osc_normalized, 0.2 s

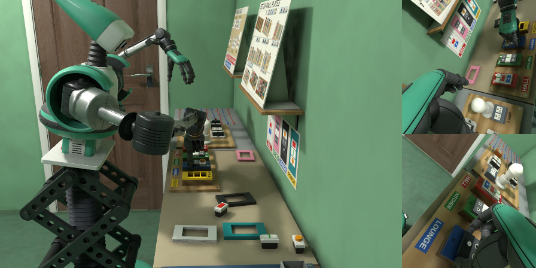R 370 11 57, 0 1 -100, -3 100 1, 27, tips 15 17 124, 15 73 125, 7 44 63, -10 42 56, -22 42 51. L 320 369 302, 2 0 -100, -71 70 -1, 96, tips 15 12 123, 21 -106 124, 4 -106 125, -13 -107 122, -28 -104 102. Base. Camera 369 -1270 546, 3 96 -29, 100 -3 0

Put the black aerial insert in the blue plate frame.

[-0.002, -0.001, 0.026, 0.000, 0.000, 0.000, 0.40, -0.002, -0.014, 0.000, 0.000, 0.017, 0.001, 0.000, 0.000, 0.000, 0.000, 0.000, 0.000, 0.000, 0.000, 0.000, 0.000, 0.000, 0.000, 0.000, 0.000, 0.000, -1.00, 0.000, 0.000, 0.000, 0.000, 0.000, 0.000, 0.000, 0.000, 0.000, 0.000, 0.000, 0.000, 0.000, 0.000, 0.000, 0.000, 0.000, 0.000]
